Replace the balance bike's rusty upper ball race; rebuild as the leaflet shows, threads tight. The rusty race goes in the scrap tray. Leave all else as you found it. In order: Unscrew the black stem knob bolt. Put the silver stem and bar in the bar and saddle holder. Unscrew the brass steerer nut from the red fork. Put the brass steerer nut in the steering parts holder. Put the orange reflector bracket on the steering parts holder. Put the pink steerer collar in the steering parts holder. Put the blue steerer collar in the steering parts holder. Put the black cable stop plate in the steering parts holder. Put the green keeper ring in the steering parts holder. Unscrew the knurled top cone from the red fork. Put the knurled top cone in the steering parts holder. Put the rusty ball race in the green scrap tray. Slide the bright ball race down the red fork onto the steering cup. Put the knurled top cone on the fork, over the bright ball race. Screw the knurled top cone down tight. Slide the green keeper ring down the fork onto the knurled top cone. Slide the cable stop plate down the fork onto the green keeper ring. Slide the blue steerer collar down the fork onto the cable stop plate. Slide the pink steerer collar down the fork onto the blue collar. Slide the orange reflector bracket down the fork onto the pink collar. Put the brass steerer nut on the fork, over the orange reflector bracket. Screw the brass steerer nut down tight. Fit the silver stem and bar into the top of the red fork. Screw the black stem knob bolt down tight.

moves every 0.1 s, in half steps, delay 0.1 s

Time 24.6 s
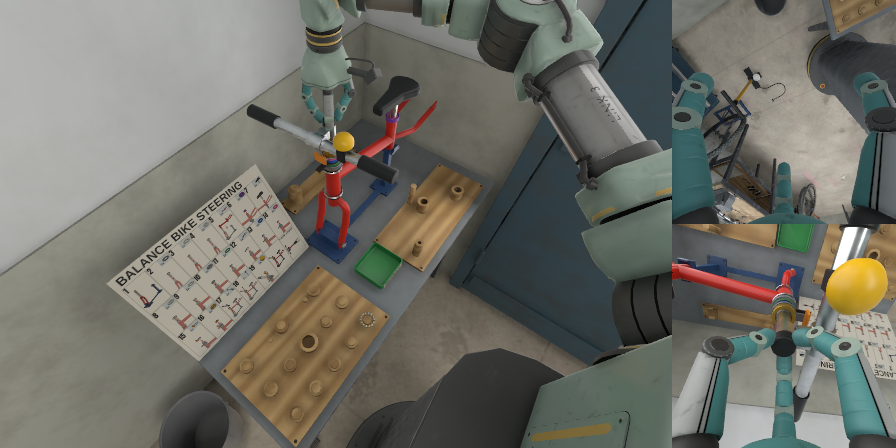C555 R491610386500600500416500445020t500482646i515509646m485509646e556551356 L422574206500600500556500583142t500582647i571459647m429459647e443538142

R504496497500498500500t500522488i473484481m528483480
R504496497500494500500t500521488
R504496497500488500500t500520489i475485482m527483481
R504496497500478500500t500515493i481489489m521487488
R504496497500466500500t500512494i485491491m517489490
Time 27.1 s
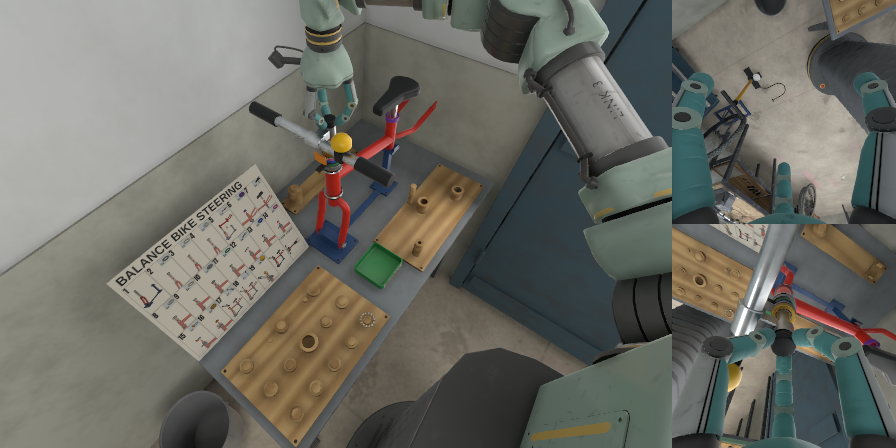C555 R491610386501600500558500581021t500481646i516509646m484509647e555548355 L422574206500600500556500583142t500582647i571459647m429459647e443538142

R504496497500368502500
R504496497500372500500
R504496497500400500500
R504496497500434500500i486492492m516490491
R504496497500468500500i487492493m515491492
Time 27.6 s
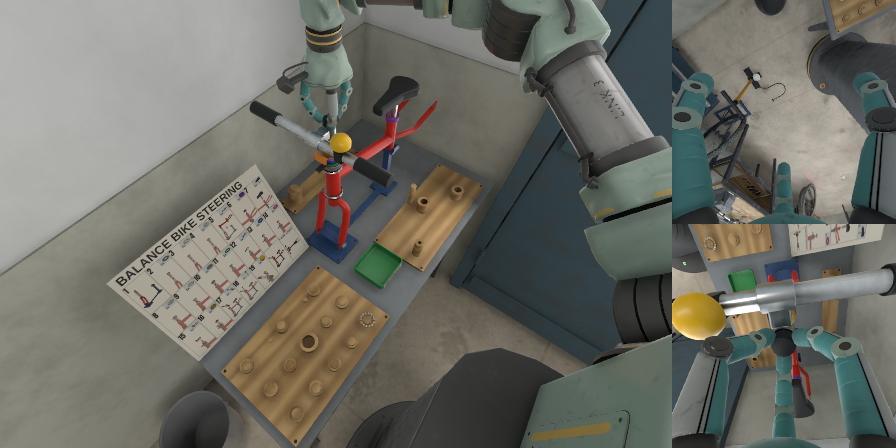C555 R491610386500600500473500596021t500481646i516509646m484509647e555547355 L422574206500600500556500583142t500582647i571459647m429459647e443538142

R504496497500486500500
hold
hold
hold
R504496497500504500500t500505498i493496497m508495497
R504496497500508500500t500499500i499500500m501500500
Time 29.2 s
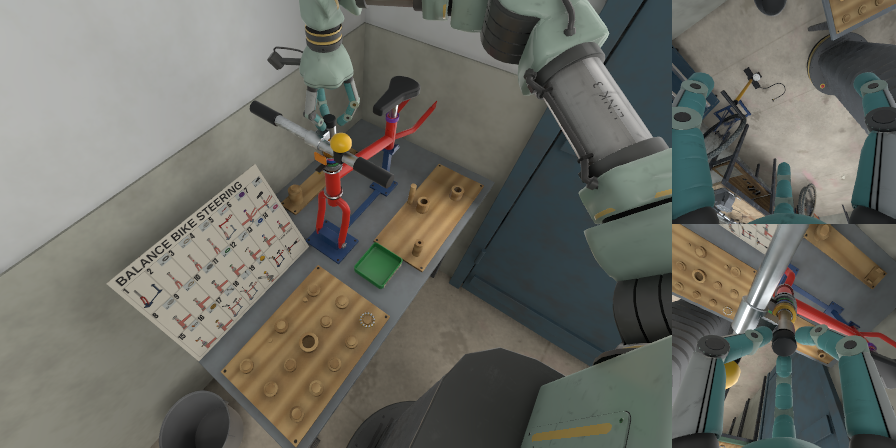C555 R491610386500600500570500571029t500478646i519511646m480511647e555548355 L422574206500600500556500583142t500582647i571459647m429459647e443538142

R502496498500634500500
R502496498500636500500
R502498498500636500500
R504498497500636500500
R504498497502634500500
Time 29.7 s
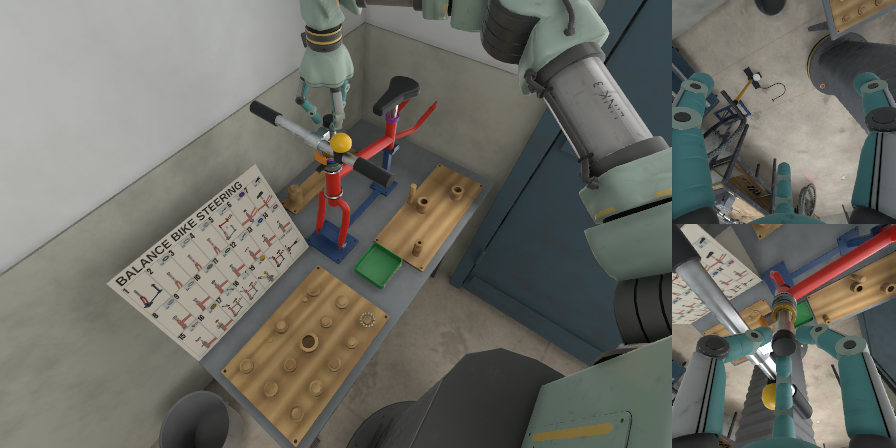C555 R491610386500600499598500479030t500478646i520511647m480511647e555548355 L423574206500600500556500583142t500582647i571459647m429459647e443538142

R504496497502634500500
R504498497500634500500
R502498498500636500500
R502498498500636500500
R502498498500636500500
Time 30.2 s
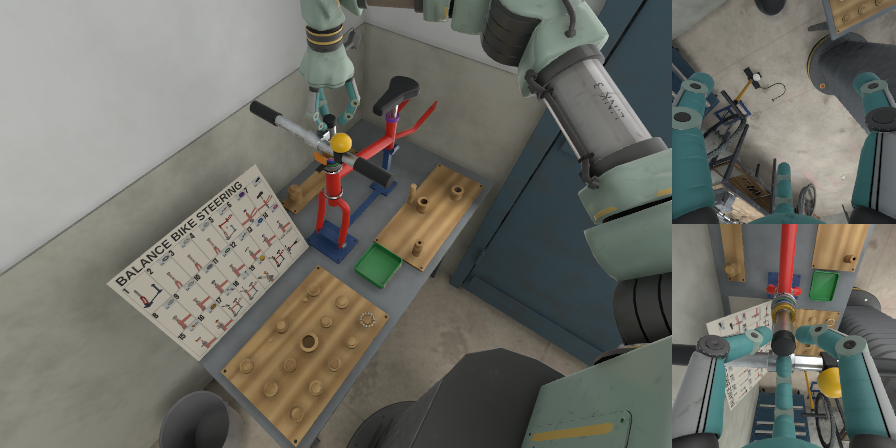C555 R492610386500600500534500406030t500478646i520511647m480511647e556549356 L423574206500600500556500583142t500582647i571459647m429459647e443538142

R502498498500634500500
R504498497500634500500
R504498497500634500500
R504496497500636500500
R504496497500636500500
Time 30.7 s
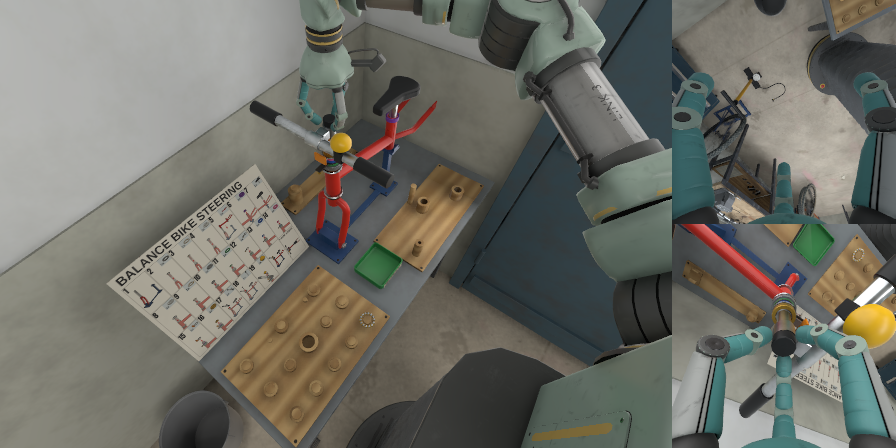C555 R491610386500600500448500415030t500478646i520511647m480511647e556551356 L422574206500600500556500583142t500582647i571459647m429459647e443538142

R502498498500636500500
R502498500500634500500
R502498500500634500500
R504496497500634502500
R504498497500628500500t500504500i496498500m504498500
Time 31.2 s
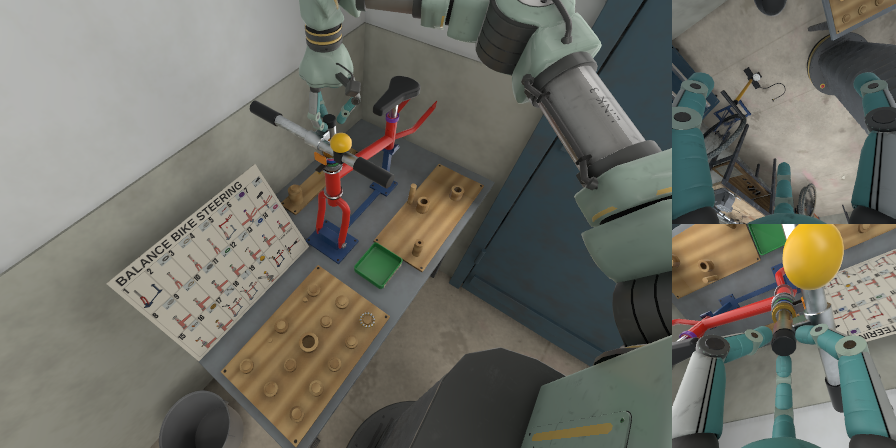C555 R491610386500600500400500509030t500478646i520511647m480511647e556552357 L422574206500600500556500583142t500582647i571459647m429459647e443538142

R504498497500596500500t500505500i495498500
R502498498500556500500i495498500m504498500
R502496498500518500500t500501500i499500500m505497500
R502498498500494500500t500506497i491496496m508495496
R504498499500462500500t500511495i486492492m514491492
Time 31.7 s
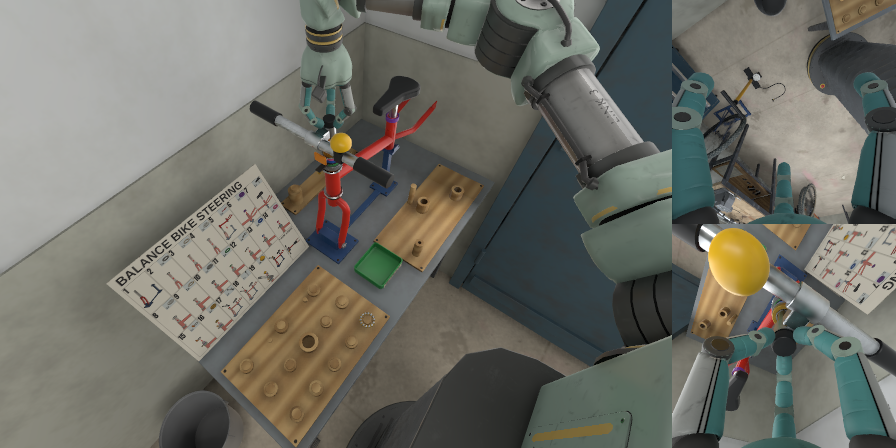C555 R491610386500600500419500558024t500480647i518510648m483510647e556554357 L423574206500600500556500583142t500582647i571459647m429459647e443538142

R502498498500434502500t500512494i484491491m514491491
R504496497500402502500t500511495m514492492
R504496497500382500500
R504496497500368500500
R502496498502364500500i487491492
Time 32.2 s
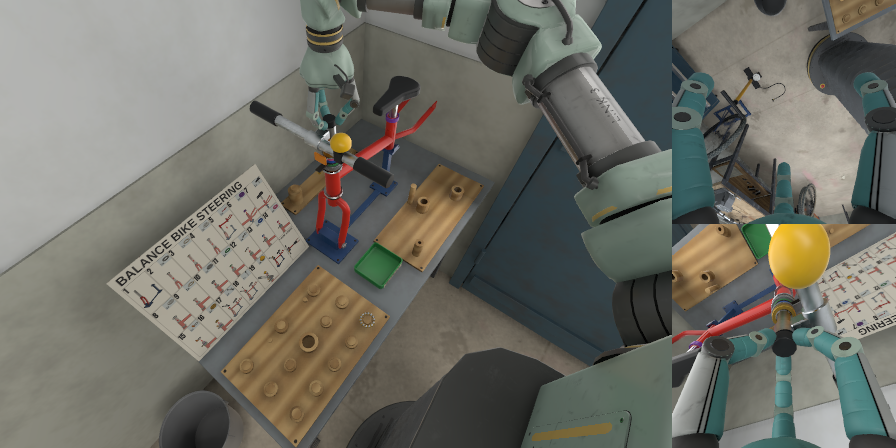C555 R491610386500600500400500501021t500482646i516509646m483509646e557553357 L423574206500600500556500583142t500582647i571459647m429459647e443538142

R502496498500362500500
R502496498500362500500
R502496498500362500500t500512494i485490491m516492491
R502496498500364502500t500511495i487492493m514493492
R502496498500364502500
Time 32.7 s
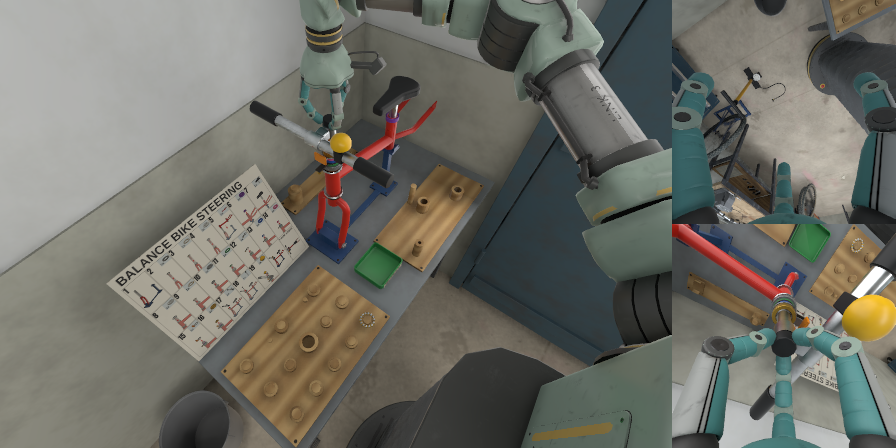C555 R491610386500600500447500415021t500482646i516509646m484509646e556551356 L423574206500600500556500583142t500582647i571459647m429459647e443538142

R504496497500364500500
R502496498500362500500t500510495
R502496498502362500500i487491493
R502496498500362500500
R503496496500362500500t500512495i485490492m516492492
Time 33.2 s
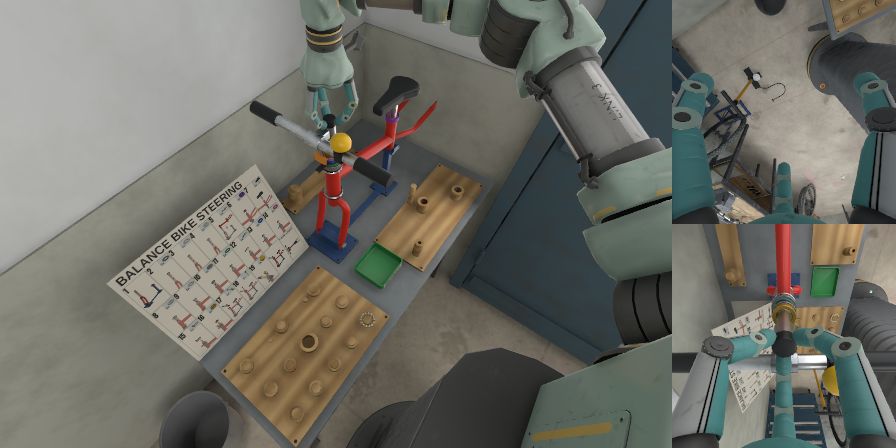C555 R491610386500600500544500410021t500482646i516509646m483509646e556550356 L422574206500600500556500583142t500582647i571459647m429459647e443538142

R504496497500362500500t500510496i487491493m515493493
R504496497500364500500
R504496497500364500500t500511495i486491492m515492492
R504496497500364500500i487491493m515493492
R504496497500362500500m514493493
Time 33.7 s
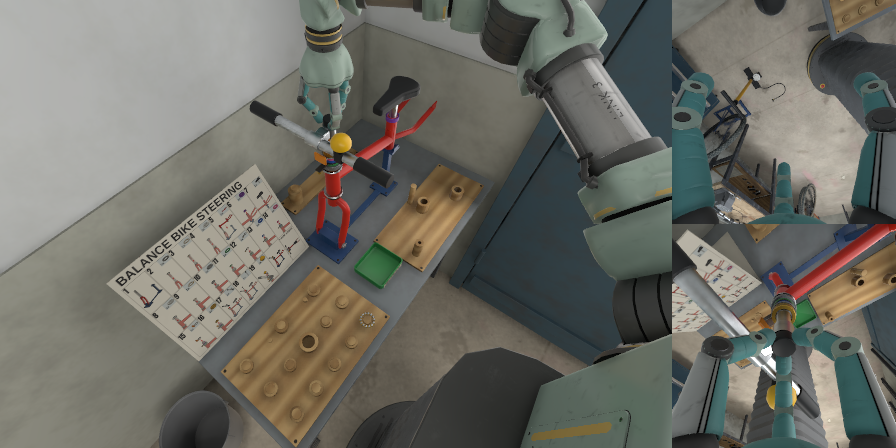C555 R491610386500600500600500491021t500482646i516509646m483509646e556549356 L422574206500600500556500583142t500582647i571459647m429459647e443538142

R504496497500362500500t500512494i485490492m516492491
R504496497500362500500t500512495i486491493m515493492
R504496497500364500500t500513494i484490491m517491491
R504496497500364500500t500511495i487492493m514493493
R504496497500362500500
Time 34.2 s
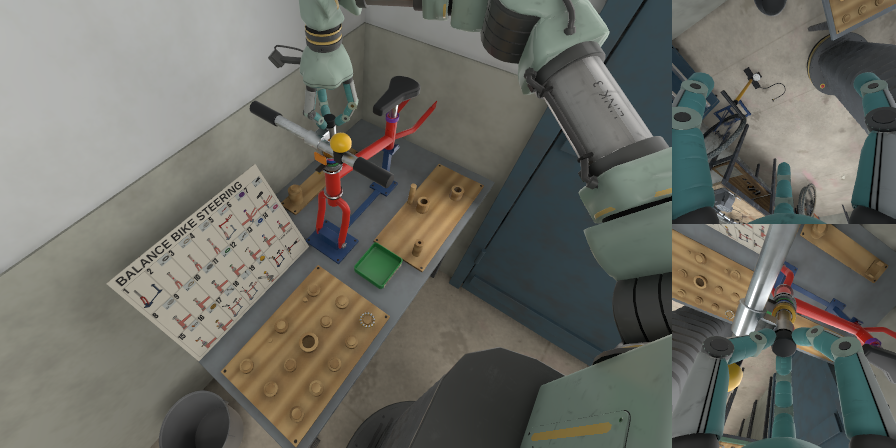C555 R491610386500600500559500580021t500482646i516509646m484509646e556548355 L422574206500600500556500583142t500582647i571459647m429459647e443538142

R504496497500362500500
R504496497500368500500t500512494i485490491m516492491
R504496497500398500500t500511495i487491493m514493493
R504496497500432500500
R504496497500466500500
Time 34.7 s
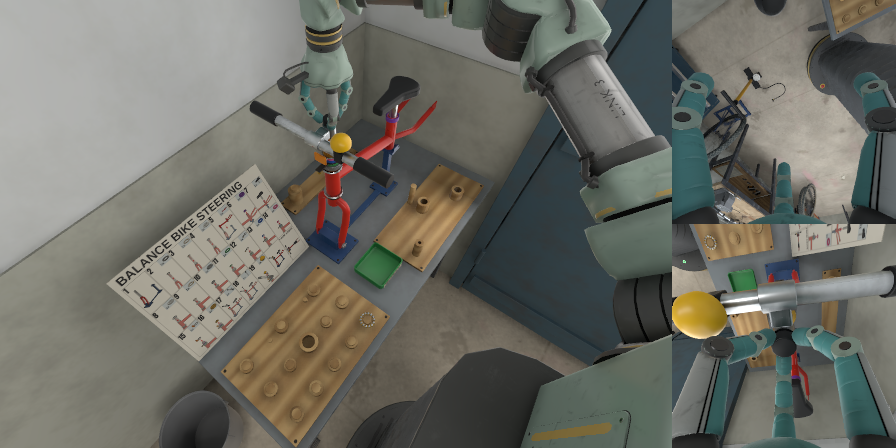C555 R491610386500600500472500596021t500482646i516509646m484509646e556547355 L422574206500600500556500583142t500582647i571459647m429459647e443538142

hold
hold
hold
R504496499500504500500t500508497i490493495m511494495
R504496499500508500500t500503499i497498499m504498499
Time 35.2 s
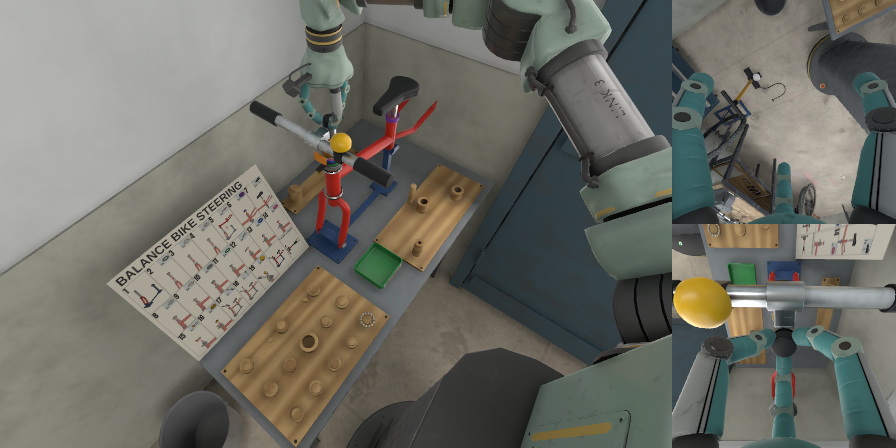C555 R491610386500600500463500593021t500482646i516509646m484509646e556547355 L422574206500600500556500583142t500582647i571459647m429459647e443538142

R504496497500516500500t500499500i501500500m499500500
R504498497500528500500t500498500i502501500m498501500
R502498498500554500500t500498499i502501499m498501499
R502498500500580500500
R502498498500604500500t500499500i500501500
